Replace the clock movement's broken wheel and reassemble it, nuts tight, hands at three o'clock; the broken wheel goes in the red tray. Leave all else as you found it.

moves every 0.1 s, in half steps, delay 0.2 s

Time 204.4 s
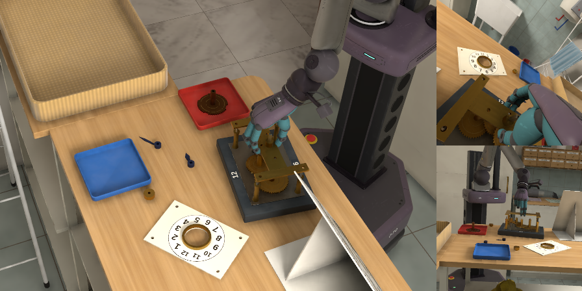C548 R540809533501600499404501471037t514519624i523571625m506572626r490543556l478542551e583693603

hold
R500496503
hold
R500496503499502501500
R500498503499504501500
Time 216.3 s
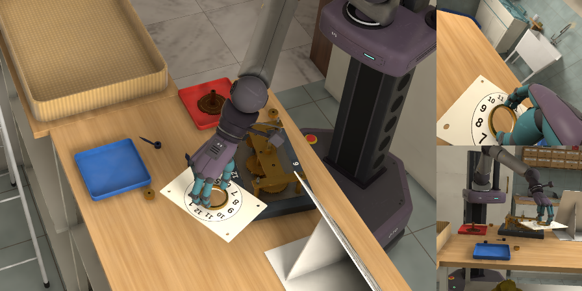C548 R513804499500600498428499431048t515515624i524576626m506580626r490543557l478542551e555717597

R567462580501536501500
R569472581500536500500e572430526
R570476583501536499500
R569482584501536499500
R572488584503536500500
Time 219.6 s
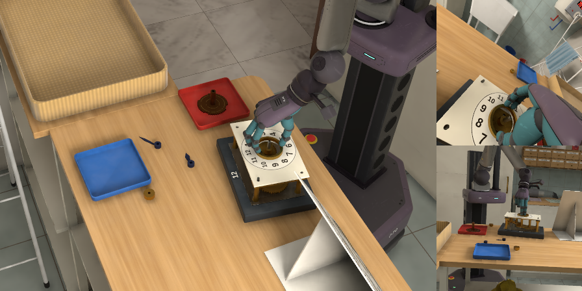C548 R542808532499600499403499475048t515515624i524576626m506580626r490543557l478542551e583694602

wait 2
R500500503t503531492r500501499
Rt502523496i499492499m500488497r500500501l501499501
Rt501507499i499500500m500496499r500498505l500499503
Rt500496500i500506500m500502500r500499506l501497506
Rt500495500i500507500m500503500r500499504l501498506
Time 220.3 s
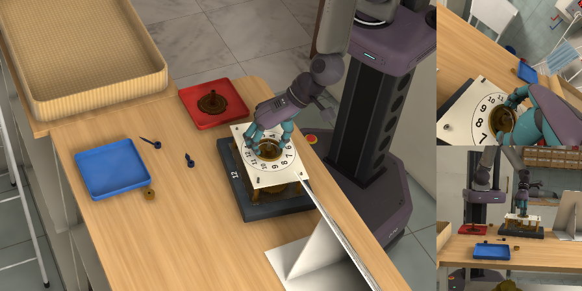C548 R542810532499600499403499475048t515515624i524577626m506581626r490542558l478541553e583694602

Rt500494500i500508500r500500502
Rt500494500i500503500r500500502
R501500504r500500502l500500502
R501498504t501497500i500499500r500500502l500500501
R500484503
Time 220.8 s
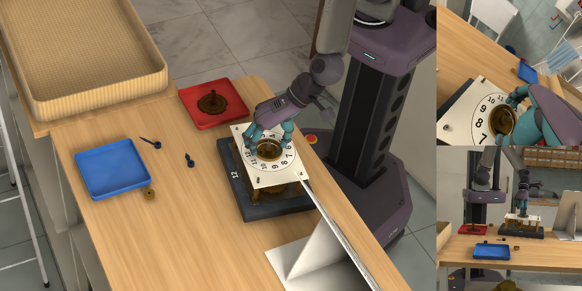C548 R542810532499600500403499475060t515509624i524584626m506583626r490541564l479539559e583694602

R500468503t500501500r500499501
R500446503t500502500
R500432508r500499501
R503440537500494500500
R509462571500488500500
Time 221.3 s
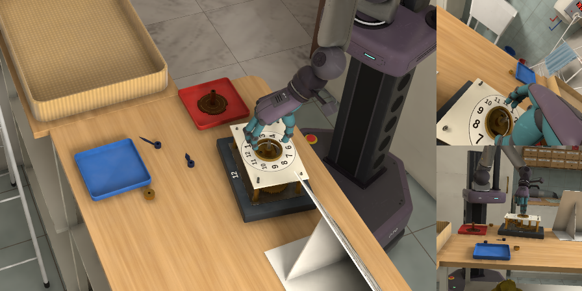C548 R542802533499600499403498475059t515509624i524584626m506583626r490540566l479539560e585691606

R513492602500482500500
R516510616500478500500
R516522619499476499500
R516528616500476497500
R514538603501478499500
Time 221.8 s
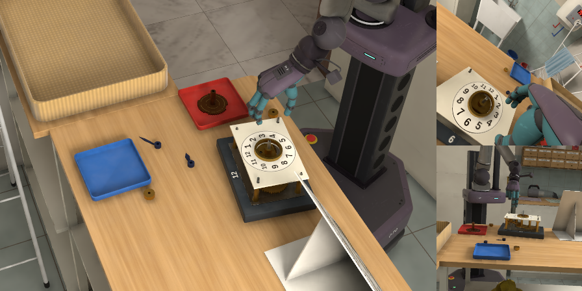C548 R544800552498600499407498462059t515510624i524584626m506583626r490540566l479539559e594684621

R514546589501480499500e502494521
R512554576501482499500e476502513
R511560569501482499500e446508515
R508564564500482500500e422518519
R509568562500482500500e400528528
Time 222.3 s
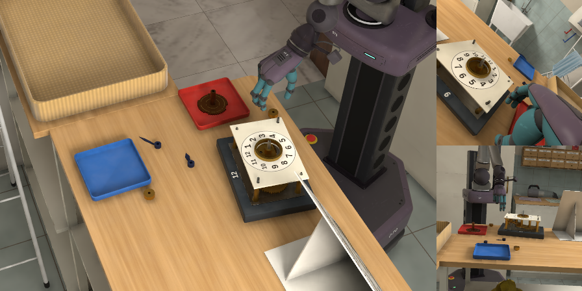C548 R547810572499600500414499449059t515510624i524584626m506583626r490540566l479539559e593682627

R511574566499480499500e372544545
R511574561499480499500e361558557
R506568545497486500500e366566557
R503550525497492500500e403558542
Re447536523
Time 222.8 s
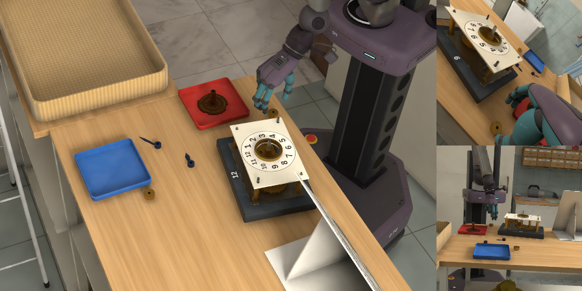C548 R549827585500600499422500437059t515510624i524584626m506583626r490540566l479539559e566692636

hold
hold
R501500501
hold
R501502501t500511500i500490500m500495500
R501506501e486512503
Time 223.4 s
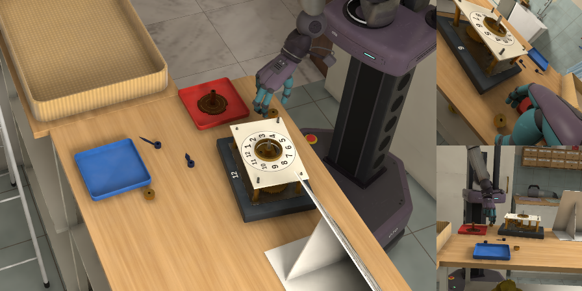C548 R549829586500600499423500436059t515510624i524584626m506583626r490540566l479539559e560697639

R501512501t500504500i500495500m500494500e476520507
R501514501t500503500i500497500m500494500e470524510
R503514500i500497499m500498499e469526512
R503514500t500512498i499492499m500495498r500500498l500500499e469526512
R503516500t500504499i500498499m500497499r500500499l501500500e469528512
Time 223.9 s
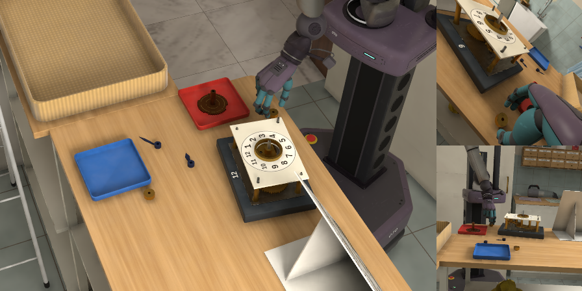C548 R549832586500600499423500436040t515519624i524573625m506575625r490540566l479539559e555700640

R501516501t500498500i500502500m500499500r500500501l500500501e472528512
R501512501m500501501l500500501e476524510
R501506501r500500501e486514506
Re494506503
hold
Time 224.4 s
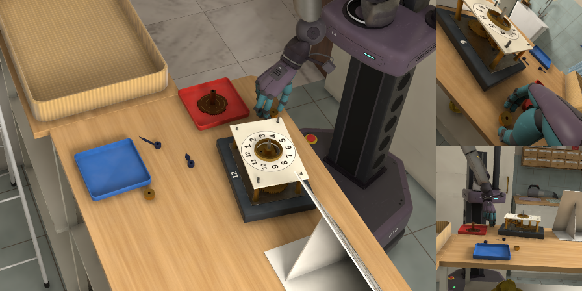C548 R549835586500600499423500436037t515521624i524573625m506573625r490540566l479539560e549706643

hold
hold
hold
R503498500
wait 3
Rt500505500i500496500m500495500
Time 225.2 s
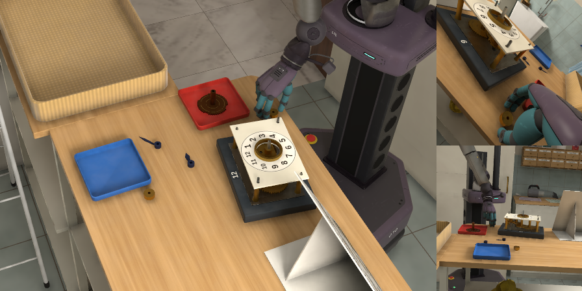C548 R549835585500600499423500436037t515521624i523573625m506573625r490540566l479539560e549706643

hold
Ri500496500m500495500
Rt500503500i500496500m500495500
Rt500503500m500495500
Rt500503500i500496500m500495500
Rt500504500i500496500m500495500
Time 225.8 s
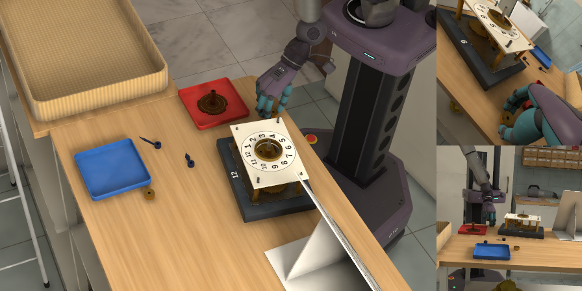C548 R549835585500600499423500436024t515527624i523566625m506565625r490540566l479539560e549706643

Rt500499500i500496500m499500500
Ri500496500m500500499
Rt500501500i500501500m500499499
Rt500509498i500499499m500495498r500500499l500500499
Rt501513497i499496498m500493498r500500497l501500497
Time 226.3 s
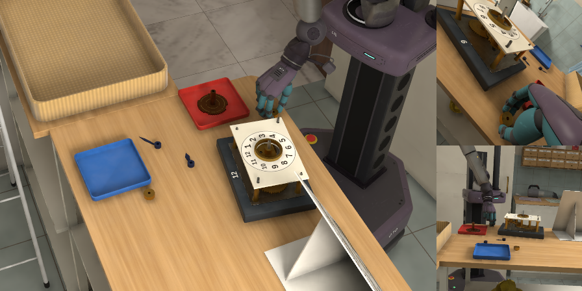C548 R549835585500600499423500436022t515526624i524562625m506564625r490540566l479539560e549706643

Rt500510498i499497499m500494499
R501496501t500510498i499496499m500493498r500500497l501501497
R501492501t500512497i499495499r500500497l501500497
R501482501t501514497m499492497r500500497l500500498
R500468497500498500500t501515496i500494499m499491497r500500497l500500498
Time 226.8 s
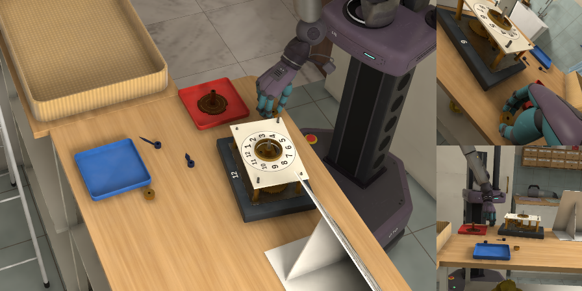C548 R549834585500600499423500436019t515529624i523562625m507563625r490540562l479539556e550705643

R501450484501492501500m500491496r500500497l500500498e555452515
R501432470500482500500l500501498e577440516
R499418455500474500500i499494498m500490496r500501498l500501498
R499408443500468500500t500517495i498493498
R501406436500466500500r500501499l500501499
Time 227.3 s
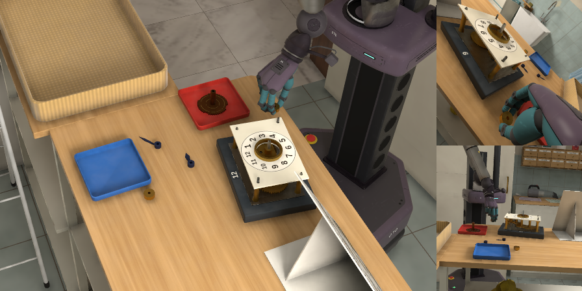C548 R549823581500600499429500430018t516529624i524561625m507563625r490540558l479540553e563694645

R501408431500464500500r499501499l500501499
R499424421499466499500t501519494i499492497m499488495
R498444414499468499500r500501499l500501499
R499472421499474499500r500502499
R498494439499480501500
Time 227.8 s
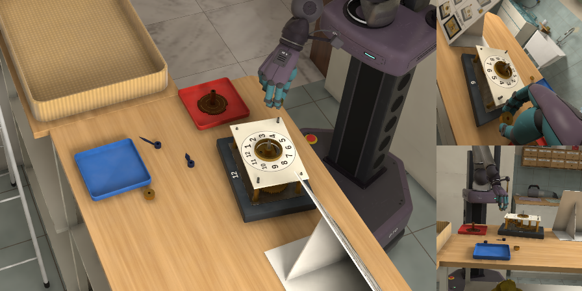C548 R549806565500600500449500414018t515529624i524561625m506562625r490542557l478542551e585684637

R500504466
hold
hold
R501498501
hold
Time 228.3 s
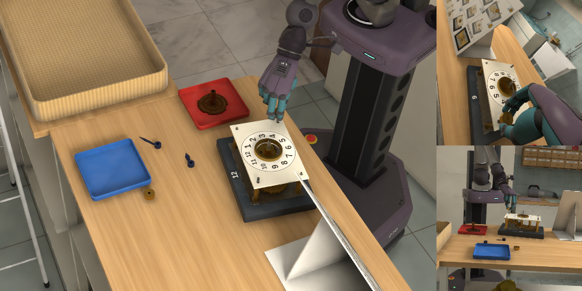C548 R549805556500600499457499410018t515529624i524561625m506562625r490543556l478542551e583685632

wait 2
R501500501501500501500
R503500500503500503500
R503504500
R503508500
R500512503
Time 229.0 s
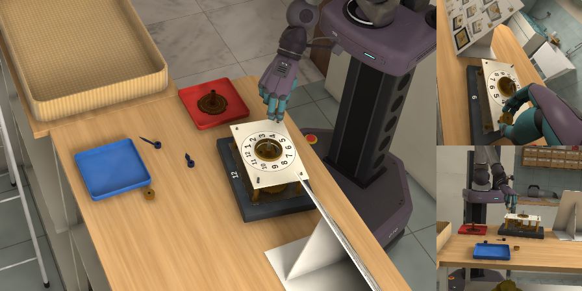C548 R549806556499600500457500410018t515529624i524561625m506562625r490543556l478542551e584684631

R500512503
R500512503
R500498503
hold
hold
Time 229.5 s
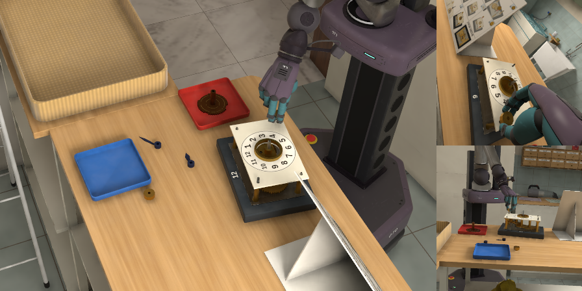C548 R549807556499600501457500410018t515529624i524561625m506562625r490543556l478542551e581685631

R501496501
hold
hold
R501492501
R501486501
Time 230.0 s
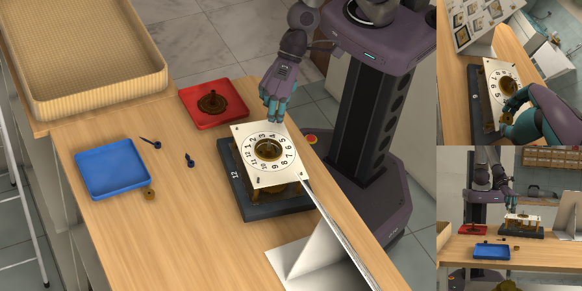C548 R549807556499600501457500410018t515529624i524561625m506562625r490543556l478542551e582685631

hold
hold
hold
R500498503
hold
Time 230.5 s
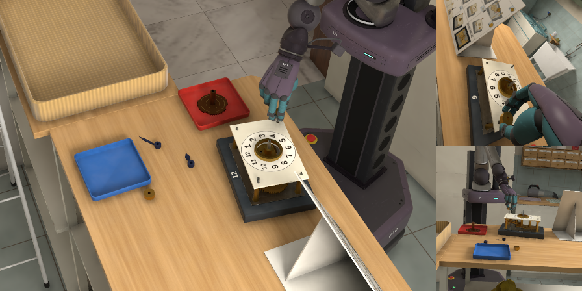C548 R549805556499600501457500410018t515529624i524561625m506562625r490543556l478542551e584684630

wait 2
R500498503499500501500
R500500503500500503500
R500504503t502520494i499494498
R500508503
R500512503
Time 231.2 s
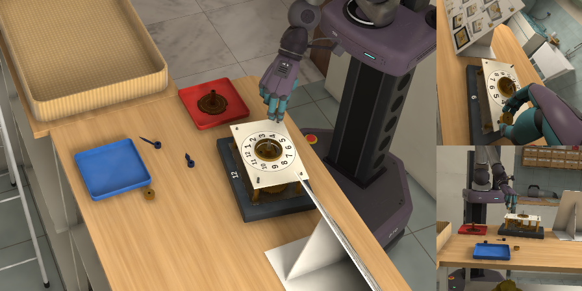C548 R549806556498600501457499410018t515529624i524561625m506562625r490543556l478542551e584684630

R500512503
R503512503
R500512503
R501512501
R501508501
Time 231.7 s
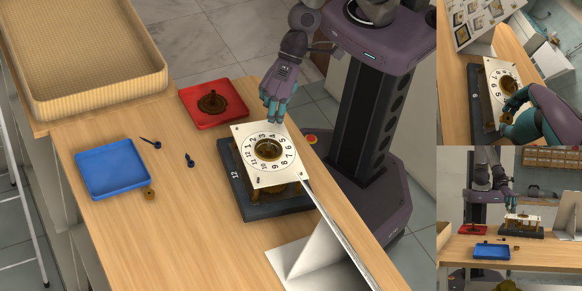C548 R549808556498600501457500410018t516529624i524561625m506562625r490543556l478542551e580686631

R501504501
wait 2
Rt500516495i499495499m500491496
Rt500506499i500498500m500496499
Rt500499500i500501500m500501500
Rt500497500i500503500m500503500
Rt500496500i500505500m500505500
Rt500494500i500508500m500509500r500499502l500499501
